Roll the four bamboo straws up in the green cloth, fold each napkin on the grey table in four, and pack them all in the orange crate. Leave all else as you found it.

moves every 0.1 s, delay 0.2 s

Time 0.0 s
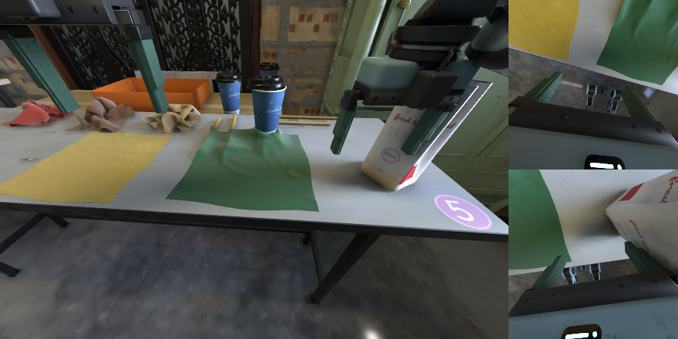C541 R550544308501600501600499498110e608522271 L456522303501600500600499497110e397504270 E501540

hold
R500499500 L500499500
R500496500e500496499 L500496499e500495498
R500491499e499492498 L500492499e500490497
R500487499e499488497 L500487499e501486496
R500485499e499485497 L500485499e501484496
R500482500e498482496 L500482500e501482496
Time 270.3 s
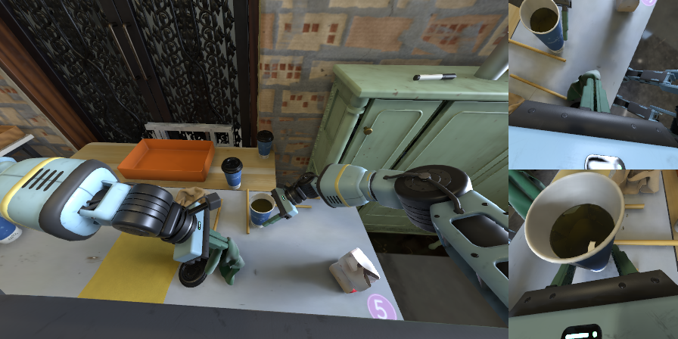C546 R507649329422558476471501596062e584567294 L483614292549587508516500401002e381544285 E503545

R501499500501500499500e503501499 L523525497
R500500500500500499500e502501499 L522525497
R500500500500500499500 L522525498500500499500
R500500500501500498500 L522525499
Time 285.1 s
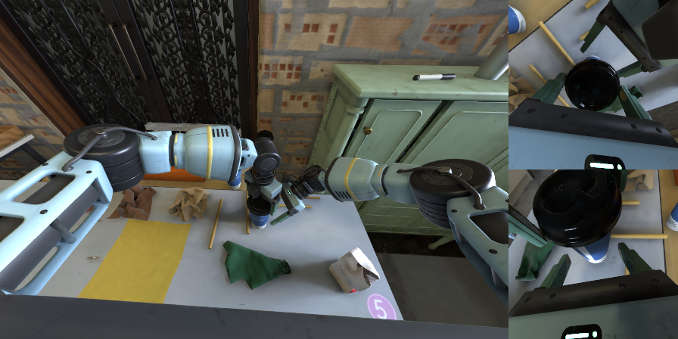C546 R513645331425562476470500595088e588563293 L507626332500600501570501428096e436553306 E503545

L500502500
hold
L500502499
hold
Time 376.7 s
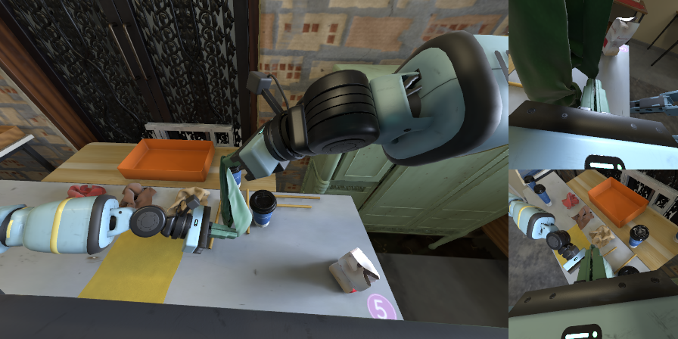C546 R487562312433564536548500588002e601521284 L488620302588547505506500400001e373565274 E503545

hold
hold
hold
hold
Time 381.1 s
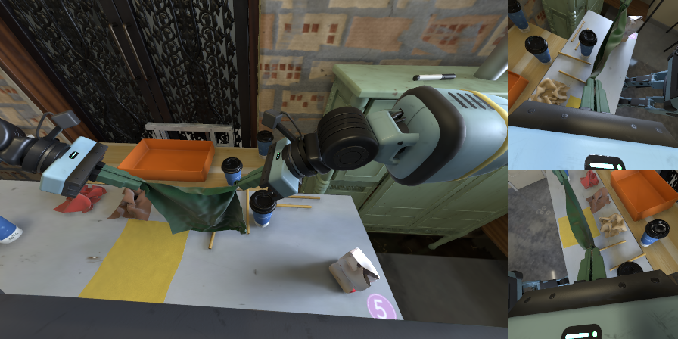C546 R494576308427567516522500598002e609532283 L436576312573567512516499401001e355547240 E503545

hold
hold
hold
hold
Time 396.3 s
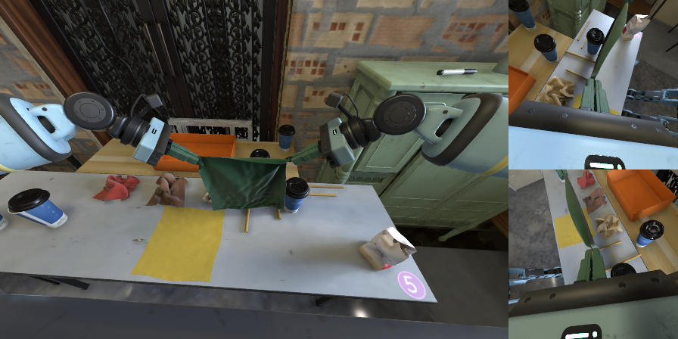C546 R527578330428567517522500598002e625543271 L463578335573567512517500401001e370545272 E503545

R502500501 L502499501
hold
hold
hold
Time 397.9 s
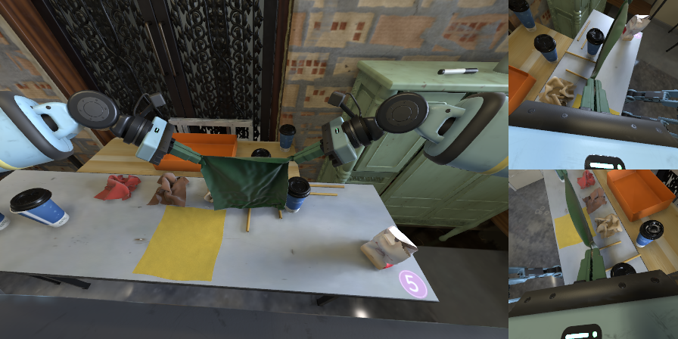C546 R528578330428567517522500598002e625544270 L464577335573567512517500401001e370544273 E503545

hold
hold
hold
hold
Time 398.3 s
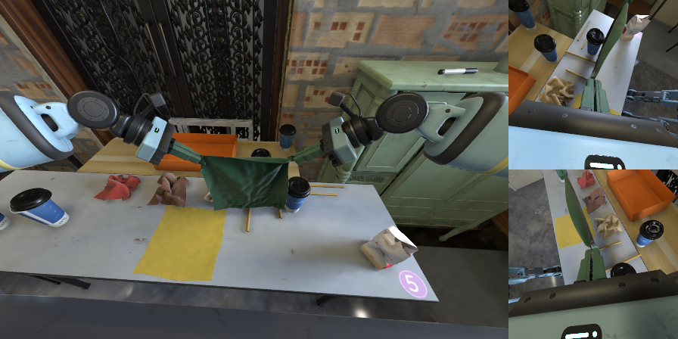C546 R528578330428567517522500598002e625544270 L464577335573567512517500401001e370544273 E503545

hold
hold
hold
hold
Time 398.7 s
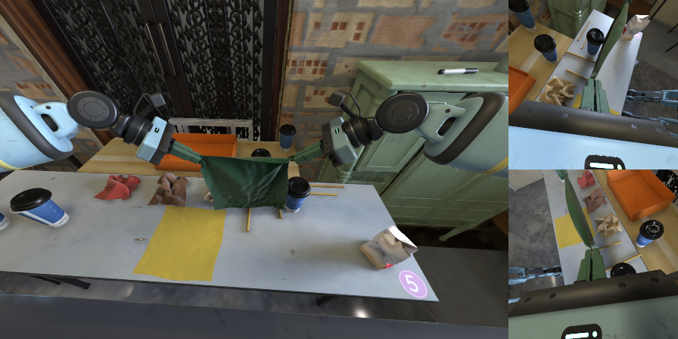C546 R528578330428567517522500598002e625544270 L464577335573567512517500401001e370544273 E503545

hold
hold
hold
hold
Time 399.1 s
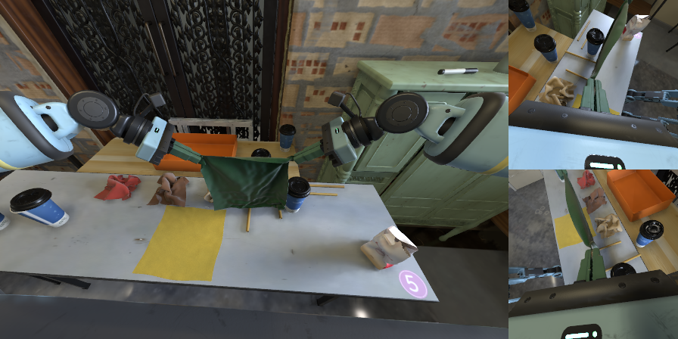C546 R528578330428567517522500598002e625544270 L464577335573567512517500401001e370544273 E503545

hold
hold
hold
hold
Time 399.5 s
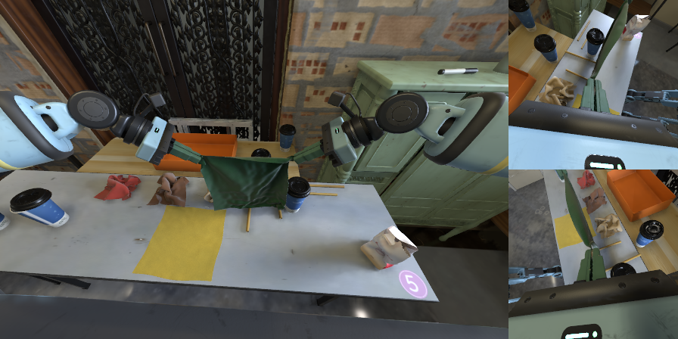C546 R528578330428567517522500598002e625544270 L464577335573567512517500401001e370544273 E503545

hold
hold
hold
hold
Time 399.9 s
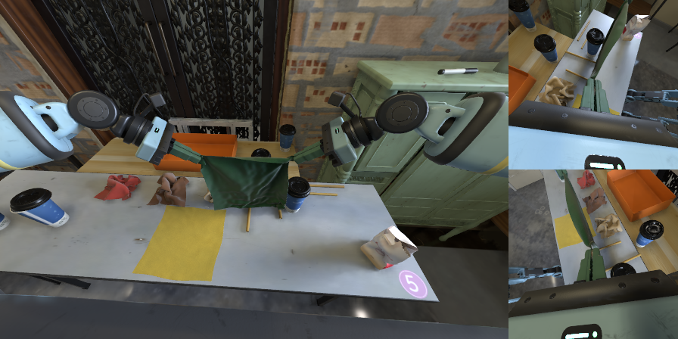C546 R528578330428567517522500598002e625544270 L464577335573567512517500401001e370544273 E503545

hold
hold
hold
hold
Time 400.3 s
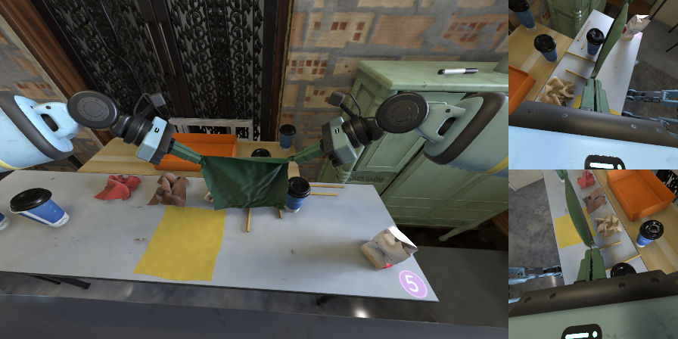C546 R528578330428567517522500598002e625544270 L464577335573567512517500401001e370544273 E503545

R500500498 L500500498500501500500
R500502489500497501500 L500501490500505499500
R500504480500493502500 L500503481500510498500
R500505474501491502500 L500504476500512497500
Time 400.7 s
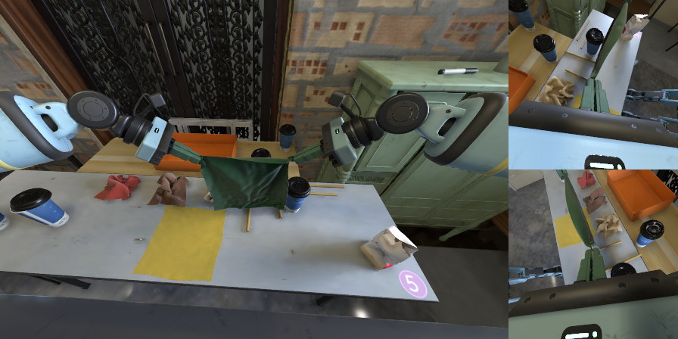C546 R528578330427567516522500598002e625544270 L464578334573567511515500401001e370544273 E503545

R500504474501492502500 L501504475501513497500
R500504473500492502500 L501503474500511498500
R500503473500492502500e508502490 L500503473500508499500
R500503472499493501500 L500503472500507499500
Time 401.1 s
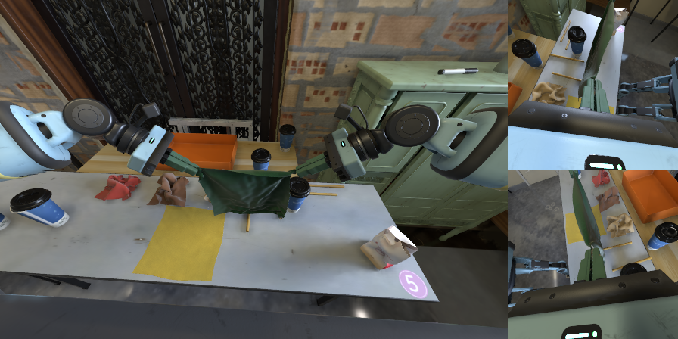C546 R527580319424565508510499599002e629547266 L464579324577564498497500400001e368547270 E503545

R499503472499493501500 L500503472499507499500e494499490
R500503472500493501500 L500502472499507499500
R500503472500493501500 L500502473500507499500
R500503472500493501500 L500503472500507499500
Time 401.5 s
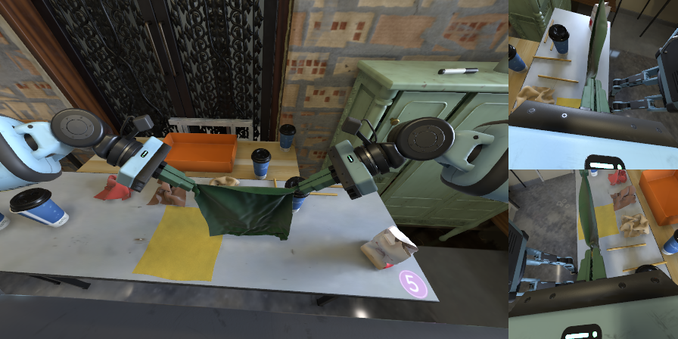C546 R527581307422563499499500600002e632548262 L464580312577563490487500401001e365548266 E503545

R499503473500493501500 L499502472499507499500
R500503473500493501500 L500503472499508499500
R500503473499492501500 L500503473500508498500
R500503472499492502500 L500502473500507498500
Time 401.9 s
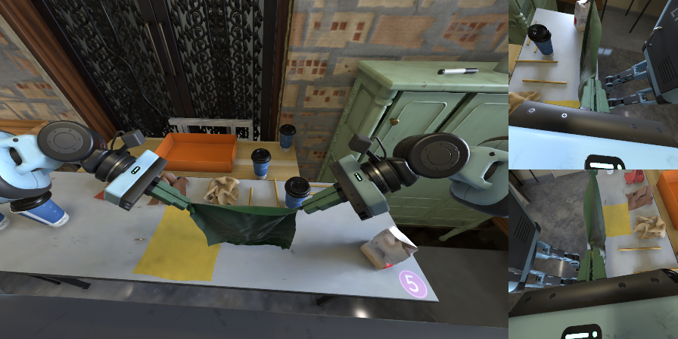C546 R527582295422562492489500599002e635550258 L464582300576562482477500403001e363549261 E503545

R500503473500493502500e505500491 L499502473499506499500
R500503478500495501500 L500502477499506499500
R500502484500496501500 L500502483499505499500
R500502487499496501500 L500502487500504499500
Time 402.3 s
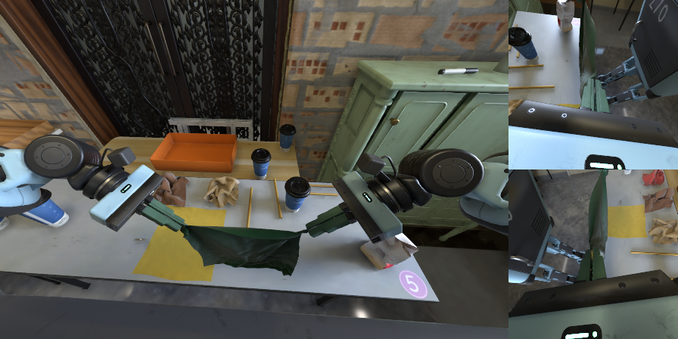C546 R527583284422560484479500598002e637551254 L464583289576560475468500405001e360550257 E503545

R500503487499496501500 L500502487500504499500
R500503487499496501500 L500502487499503499500
R500502486500497501500 L500502487499503499500e498496496
R500501486500497501500 L500502486499504499500e498497496
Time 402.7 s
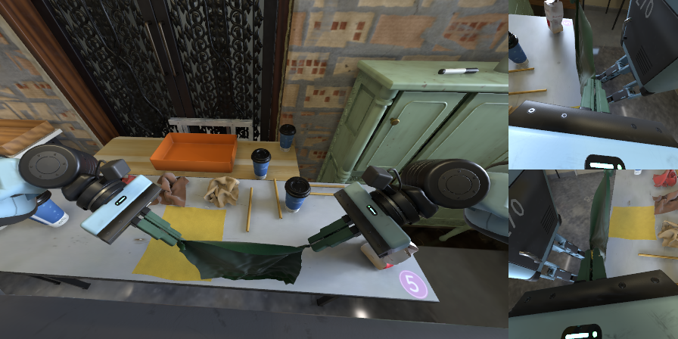C546 R527584277422559478473500596002e638552252 L464584282575559469461500408001e360550255 E503545

R500503487500497501500 L500502487500504499500
R500509492 L499508492
R500515497499499500500 L500514497
R500516499 L500516499
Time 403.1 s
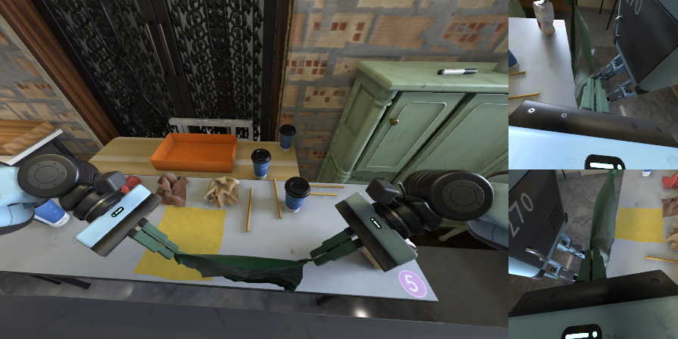C546 R527586272422557475469499595002e638553250 L464585277574558465457500410001e359550253 E503545

R500516500 L500517499
R500517499 L500516499
R500516499 L500515498
R500510499 L500509499
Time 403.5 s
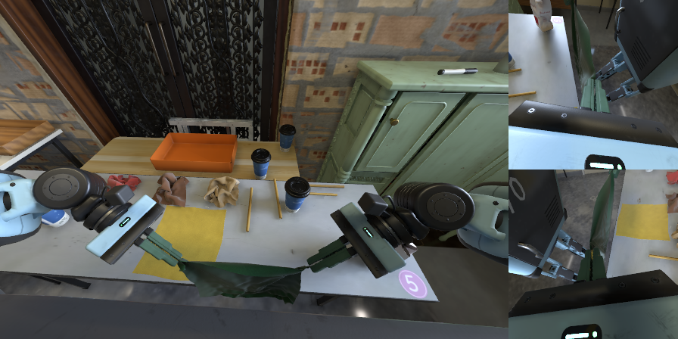C546 R527593271422557474468500595002e638555250 L464592276574558465457500410001e359552253 E503545

hold
hold
hold
hold
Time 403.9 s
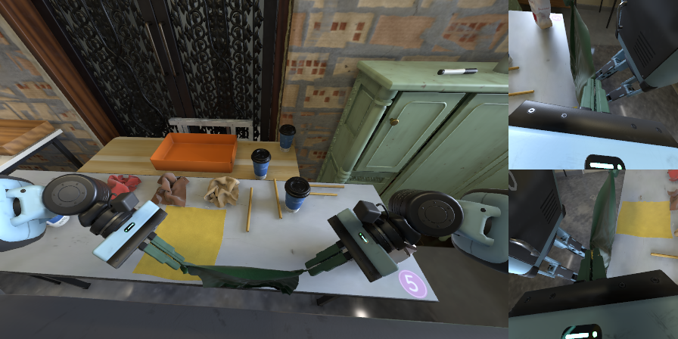C546 R527596271422557474468500595002e638557250 L464596276574558465457500410001e359553253 E503545

hold
hold
hold
hold
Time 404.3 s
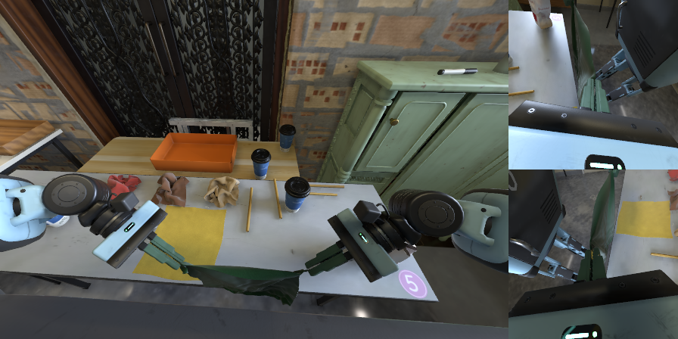C546 R527596271422557474468500595002e638557250 L464596276574558465457500410001e359553253 E503545

hold
hold
hold
hold
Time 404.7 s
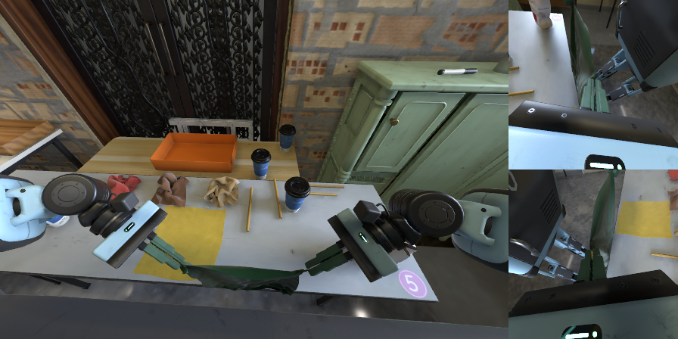C546 R527596271422557474468500595002e638557250 L464596276574558465457500410001e359553253 E503545

hold
hold
hold
hold
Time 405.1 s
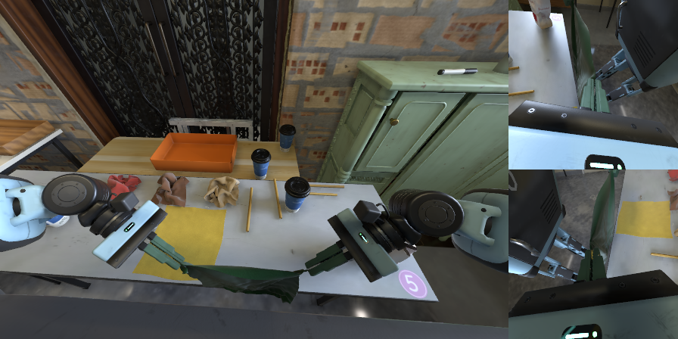C546 R527596271422557474468500595002e638557250 L464596276574558465457500410001e359553253 E503545

hold
hold
hold
hold
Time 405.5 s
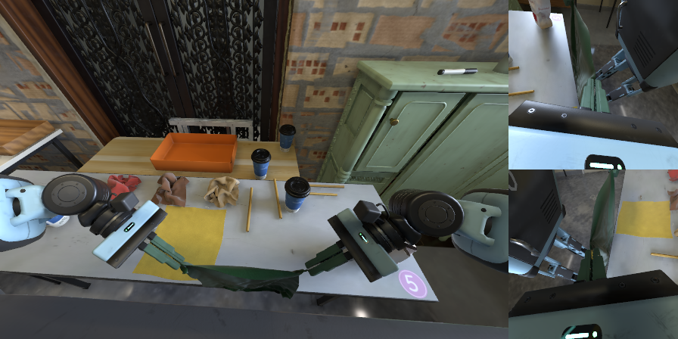C546 R527596271422557474468500595002e638557250 L464596276574558465457500410001e359553253 E503545

hold
hold
hold
hold
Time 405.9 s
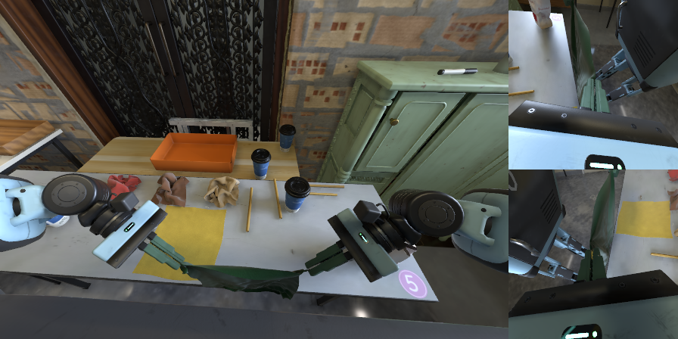C546 R527596271422557474468500595002e638557250 L464596276574558465457500410001e359553253 E503545

hold
hold
hold
hold
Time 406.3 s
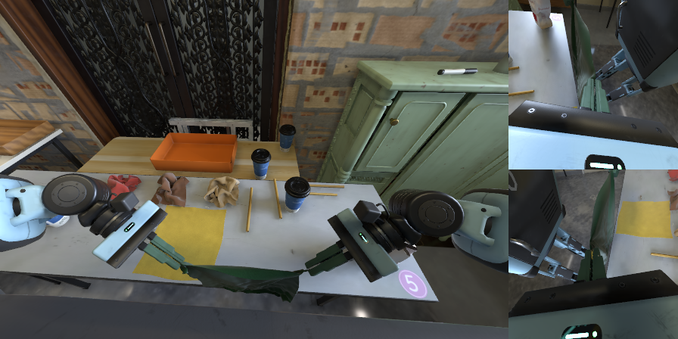C546 R527596271422557474468500595002e638557250 L464596276574558465457500410001e359553253 E503545

hold
hold
hold
hold
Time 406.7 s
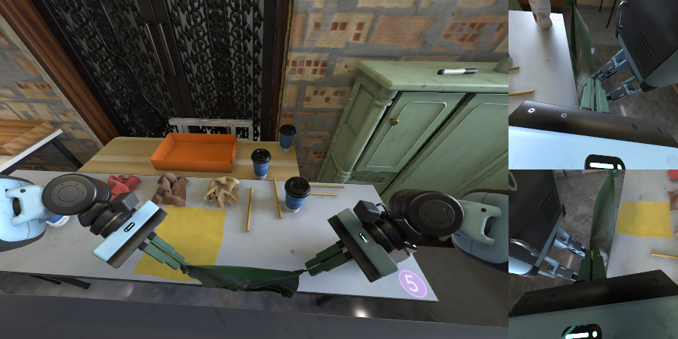C546 R527596271422557474468500595002e638557250 L464596276574558465457500410001e359553253 E503545

R499512501501501500500 L501512500500499500500
R499524502501502500500 L501524501500498500500
R498530502500502500500e498509502 L502529501500498499500
R498529503500503499500e498507503 L502528502500497500500
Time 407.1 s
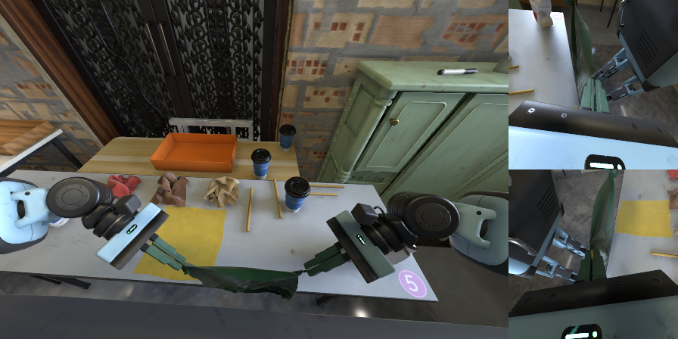C546 R527600271422557475469499595002e638558250 L464599276574558466458500409001e359554253 E503545

R499523509500507498500 L501523509500495502500
R500518516500512497500 L501517516501492503500
R501515520501514496500 L500515520501491504500
R501515521501514496500 L500516520501491504500e502500506
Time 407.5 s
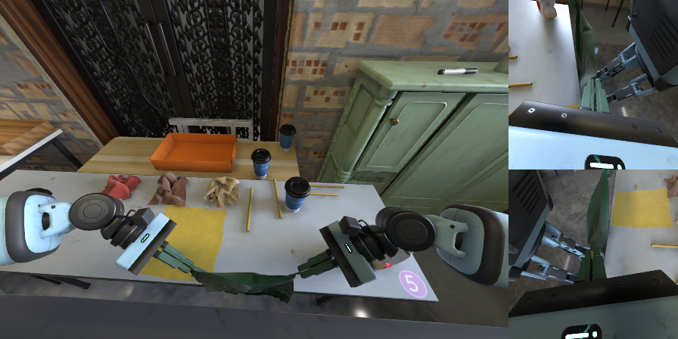C546 R526610274421558481477500597002e637562251 L465610279575559470463500407001e360557255 E503545

R500515521501514496500 L500515521502491504500e503498508
R501516521500514496500 L500515521502491503500e502501506
R501515521500515497500 L500514520501492503500
R500514521500516497500 L500514520500493503500
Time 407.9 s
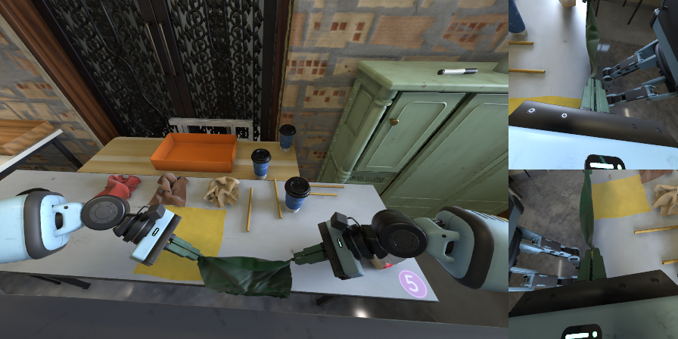C546 R526617282422563498498500600002e636562252 L465616288575563482476500403001e362558258 E503545

R500513521500516498500 L500514520500493502500
R500514521500516498500 L500514521500493502500
R501514521499516498500 L500514521501494502500
R501513521499516498500 L500514521501494502500
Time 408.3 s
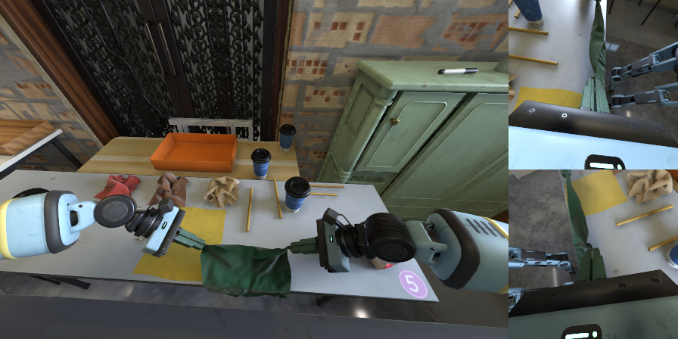C546 R526622290426566513518500598002e635564254 L465622295575566489486499401001e363559261 E503545

R501513521500516498500 L500514520500494502500
R501514520500516498500 L499513520500494502500
R501514520500517498500 L500513521500494502500
R501513521500517499500 L500514521500494502500e508502512
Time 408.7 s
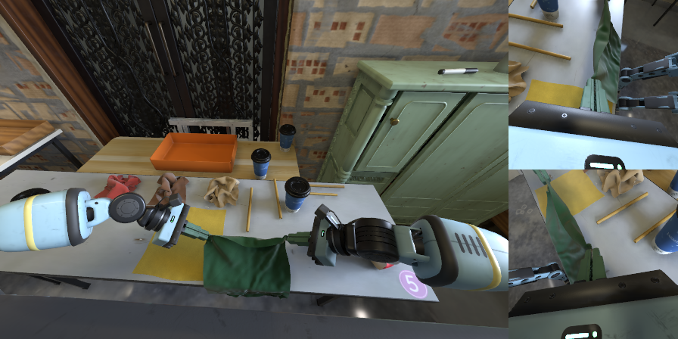C546 R526629300434568531543500590002e632572255 L465629305573568497496500400001e366562265 E503545

R501513520500516500500 L500514520501494502500
R501513519500515500500 L499513519501495502500
R500513518500515500500 L500513518500495502500
R500513518501516500500 L500512518500495502500
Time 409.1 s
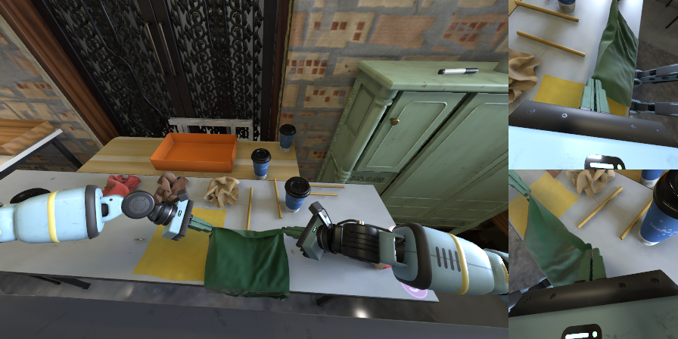C546 R526635309444569546563500577002e628581255 L465634314571570503504500400001e369563270 E503545

R501513518501516500500e485519503 L500512518500495502500
R500512518501515500500e484518504 L500513519500495502500
R500512518501515500500 L499513519500495502500
R501513517500515500500 L500513518500496502500
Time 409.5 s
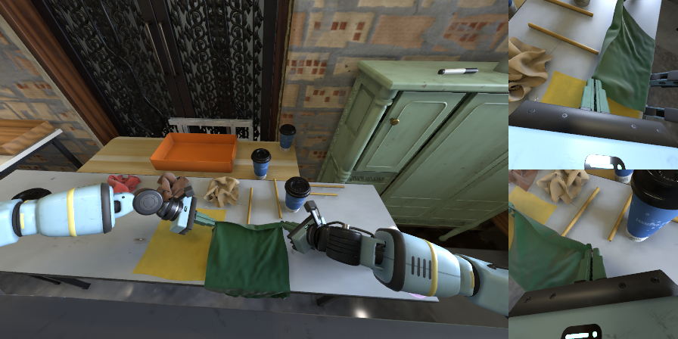C546 R526640317456569558579500561002e622590256 L465640322569572508512500401001e373566274 E503545

R501513517500515500500 L500512518500496502500
R500513517501515500500 L500512518500495502500e511503510
R500512518502514500500 L500512518500495502500e511502510
R500511518502513500500 L500511518500496501500e511504510
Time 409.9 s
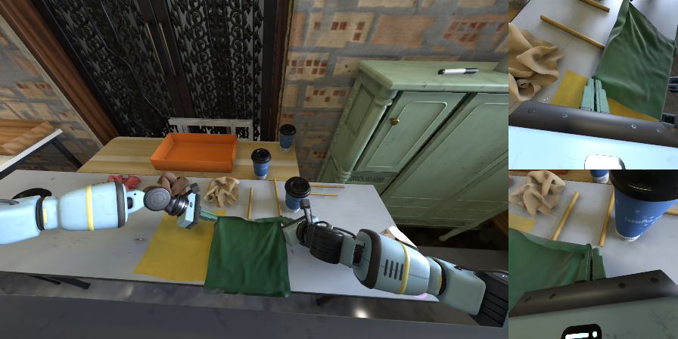C546 R527646325470568566591500542002e614598257 L465645330566574512518500402001e377568278 E503545

R500511517502512501500 L499512517499496501500e510506509
R500510517502511501500 L499511518500496502500e510506508
R501510517503511500500 L500510518500496502500e511506508
R501510515503511500500 L500510517500496502500e511505507
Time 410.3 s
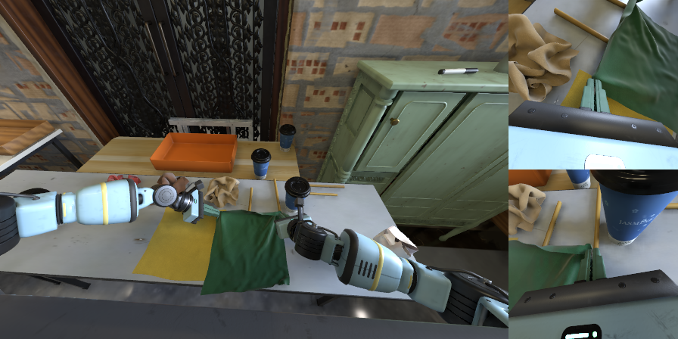C546 R527651333482566573597500523002e606605258 L465650338564575515524500403001e382570281 E503545

R500507509501507500500 L500507510e507503504
L500502503
hold
hold
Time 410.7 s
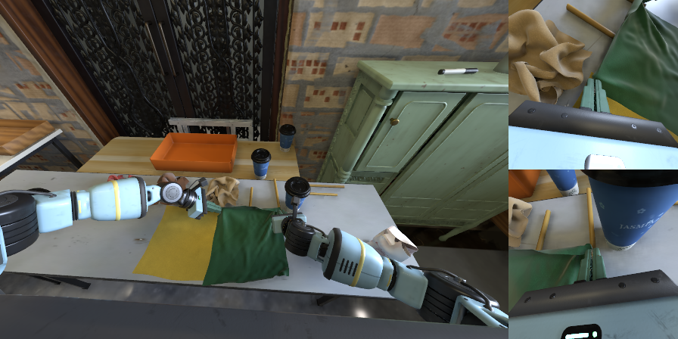C546 R527654338492564576599500511001e598609259 L465654343562577518528500404001e386573284 E503545

hold
hold
hold
R500500500500500500509 L499501500500500500510
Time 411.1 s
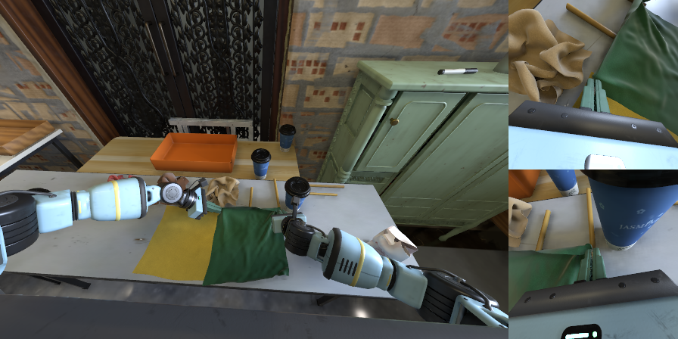C546 R527654338492564576599500511001e598609259 L465654343562577518528500404001e386573284 E503545

R500501500500500500520 L498502501500500500521
L498503500
R500500499500500500504 L498501500500500500506
R501494494 L496492499
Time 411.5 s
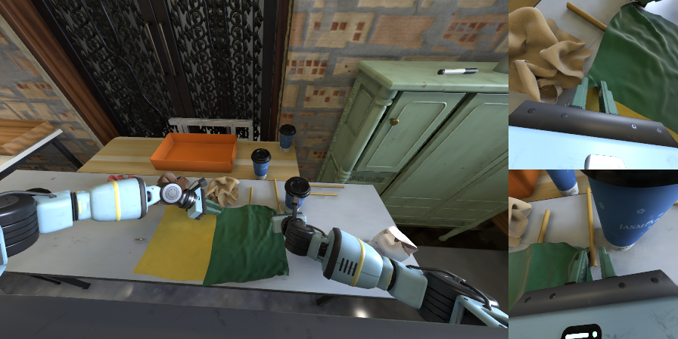C546 R527655338492564576599500511021e598609259 L465654343561577518528500404022e386573284 E503545

R501487488500500500504 L493483498500500500504
R501483485 L491478497
R501483486 L492479496499499500500
R502485489495497499500 L497482498498495503500
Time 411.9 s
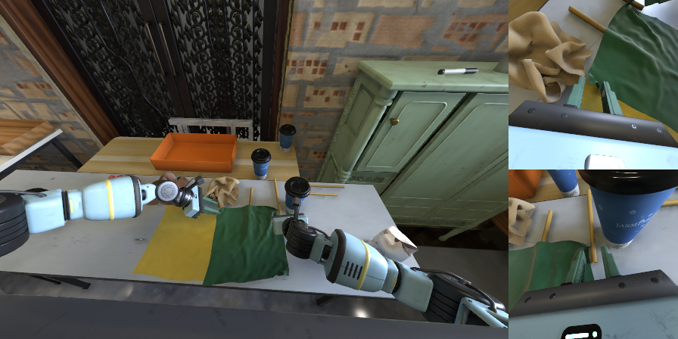C546 R527652336491564576599500511030e600609258 L463651343561577518528500404030e384571283 E503545

R503486492490494497500 L502487500496490506500e503473511
R504486493487492497500e511480516 L505488501495488508500e508471515
R503486493487491497500 L504488501495487508500e509475513
R503485493487492497500 L503487500495487508500
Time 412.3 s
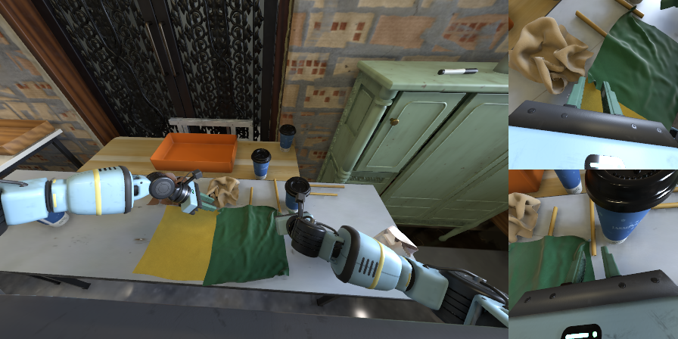C546 R528644330489571569598498517030e604606259 L462643342555581521538499407030e381563284 E503545

R503485492487492497500 L503487500495487508500
R503485492487492496500 L503488500495487508500
R504485492487492496500 L504488500495487508500
R504485492487492497500 L504487500495487509500
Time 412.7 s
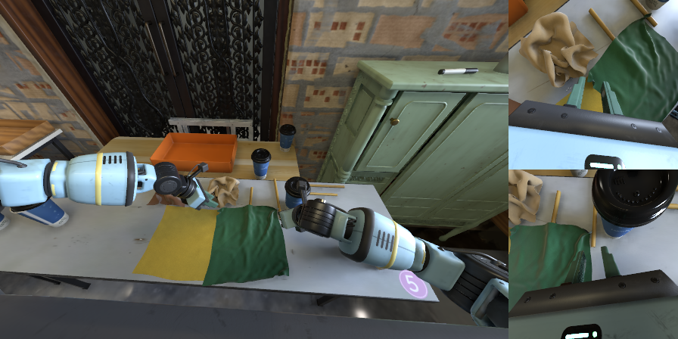C546 R530638327485584553595498530030e608598265 L463637342540588525555498417030e385553288 E503545

R505484493487491497500 L504487500495487508500
R512483496489489495500 L503488498494487506500e514486509
R519482500491488494500 L502489497494486505500
R523481502492487494500 L503489496494486504500
